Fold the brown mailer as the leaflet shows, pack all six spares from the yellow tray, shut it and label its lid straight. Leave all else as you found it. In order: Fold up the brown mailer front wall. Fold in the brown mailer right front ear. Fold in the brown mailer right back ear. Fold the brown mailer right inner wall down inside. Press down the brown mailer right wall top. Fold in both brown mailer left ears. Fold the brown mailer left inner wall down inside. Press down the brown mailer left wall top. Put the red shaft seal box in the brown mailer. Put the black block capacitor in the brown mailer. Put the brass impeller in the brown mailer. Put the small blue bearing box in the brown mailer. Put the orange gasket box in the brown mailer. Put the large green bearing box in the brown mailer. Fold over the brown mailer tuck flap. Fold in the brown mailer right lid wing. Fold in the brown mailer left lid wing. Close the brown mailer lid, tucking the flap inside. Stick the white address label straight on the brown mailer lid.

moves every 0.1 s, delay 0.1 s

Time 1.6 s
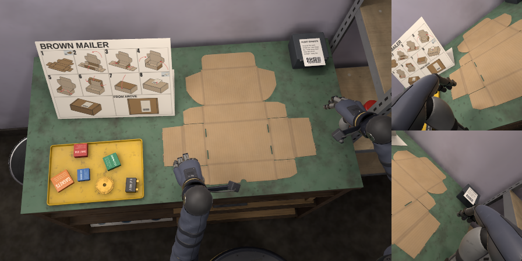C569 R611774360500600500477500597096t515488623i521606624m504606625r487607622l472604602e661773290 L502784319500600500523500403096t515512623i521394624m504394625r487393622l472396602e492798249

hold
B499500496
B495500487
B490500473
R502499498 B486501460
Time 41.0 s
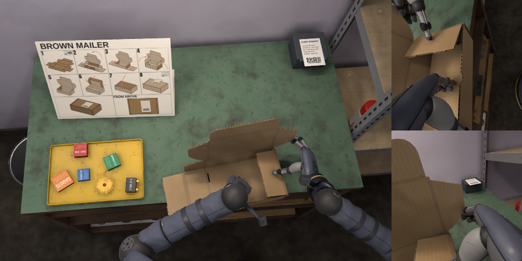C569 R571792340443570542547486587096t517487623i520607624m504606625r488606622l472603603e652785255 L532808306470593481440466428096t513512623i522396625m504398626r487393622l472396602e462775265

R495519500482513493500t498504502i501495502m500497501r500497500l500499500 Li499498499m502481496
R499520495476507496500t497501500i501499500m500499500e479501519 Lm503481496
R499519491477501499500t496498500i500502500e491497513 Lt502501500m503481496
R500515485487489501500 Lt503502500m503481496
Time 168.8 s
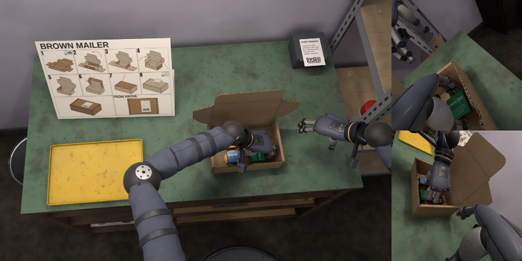C569 R599787352493600505418491557096t515488623i524605624m507606625r490540566l479539560e671760277 L556810346499600500400499491053t515488624i524419625m506419625r490459564l479461558e468737306

L500472500l500500501e497481502
L500465500r500500501
R498498500500501501500t500504501i500493501m500496500 L497467499t500496500i500504500m500504500
R488485503497509504500t500512501i500484501m500488500 L479476499t500495500i500505500m500505500
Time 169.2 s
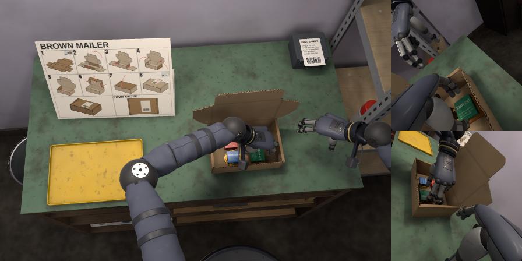C569 R599787352493600505418491557096t515488623i524605624m507606625r490540566l479539560e671760277 L556801346499600500400499491053t515488624i524419625m506419625r490460566l479461559e467731306

R478470507494517507500t500510501 L458487498t500495500i500505500m500505500e467493485
R472464508493521508500t500512500i500488500m500489500 L447491498t500496500i500505500m500505500e463495481
R471463508494522509500t500512500i500488500m500488500 L446492498t500496500i500504500m500504500e462497477
R472464508494522509500t500512500i500488500m500488500 L448492497t499500500i500501500m500501500e465498476
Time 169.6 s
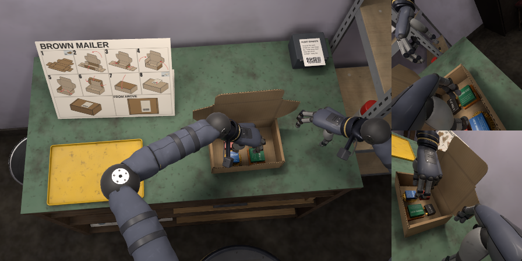C569 R589775354483599500436489576072t515502624i524587625m507592626r490540566l479539560e665761286 L538792345499600501400499491041t515482625i524426625m506426625r490460566l479461560e450727298

R474464508493522509500t500512500i500488500m500488500 L449493497t500496500i500502500m500502500e469499476
R473464508493521510500t500511500i500488500m500488500 L450499498t500498500i500501500m500501500e472502475
R472464507493521510500t500510500i500495500m500488500 L453507497t500495499i500503499m500502499e478504479
R472464507493522509500t500509500i500495500m500493500 L471507498t500499500i500501500m500500501
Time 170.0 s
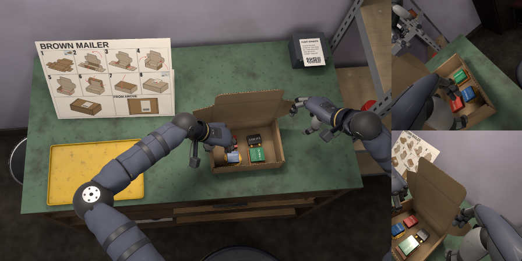C569 R579761357470595498461490592045t515515624i524573625m507578626r490540566l479539560e657759294 L519790344499600501400500491036t515479625i524428625m506428625r490460566l479461560e440727290

R472465507493522509500t500503500m500494500 L490502499i500499500m500499500
R473464508494522509500t500503500 Lm500499500
R474467509494519509500i500498500 Li500499500
R476479515496508510500t501510498i499495499m500496498r500501498l500501498
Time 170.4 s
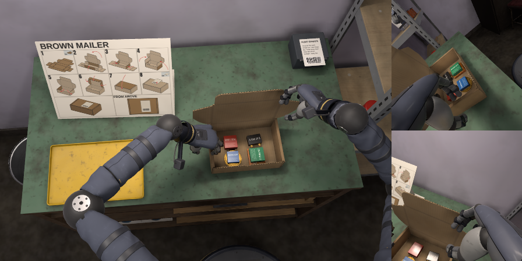C569 R565743361456590501498497600030t515523625i524568625m506568626r490540566l479539560e640752309 L511792344499600500400499491035t515478624i524428625m506428625r490460566l479461560e437727286

R477492523499497511500t500503499i500499499m500498499r500501500l500501500
R480499527500492512500t500501500i500501500m500501500
R482500526501491511500t500497501m500502501r500500501l500500501
R489501516501494507500
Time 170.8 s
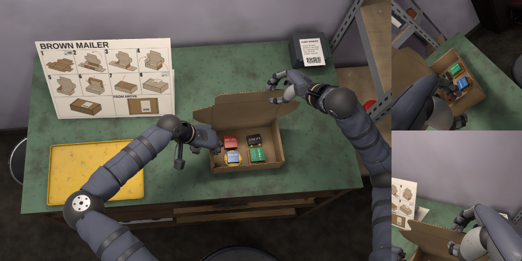C569 R555739371442581497494500600025t515527624i524567625m506567625r490541566l479540559e632753311 L511792344499600500400499491035t515478625i524428625m506428625r490460566l479461560e437727286

Ri500501500 L500500500
hold
hold
R501508501t500504500i500496500m500496500 L500504500
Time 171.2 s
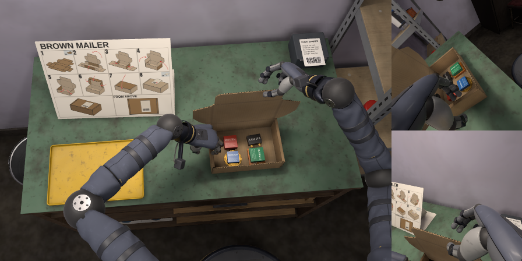C569 R552739373439579495491499600027t515526624i524568625m507568625r490540566l478539560e632754311 L511792344499600500400499491035t515478625i524428625m506428625r490460566l479461560e437727286

R500517501t500505500m500495500 L500509499
R500521500t500505500i500496500m500495500 L500511499
R501519500501501501500t500504500i500496500m500495500 L500510499500500499500
R501511500t500504500i500496500m500495500 L500506499m500500501
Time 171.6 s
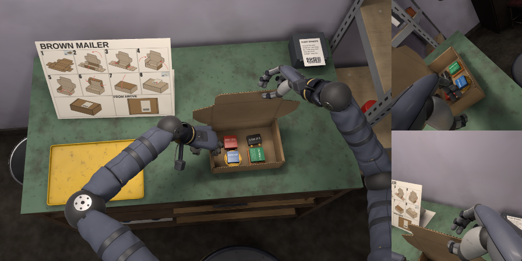C569 R553746374439579495491499600018t515531624i524564625m506563625r490540566l478539560e633759309 L511795344500600500400500491035t515478625i524428625m506429624r490460566l479461560e437729286

R500504501500500500500t500504500i500495500m500495500
Rt500504500i500495500m500495500
Rt500504500i500495500m500495500 Lm500498502
Rt499504500i500495500m500495500 Li500500501
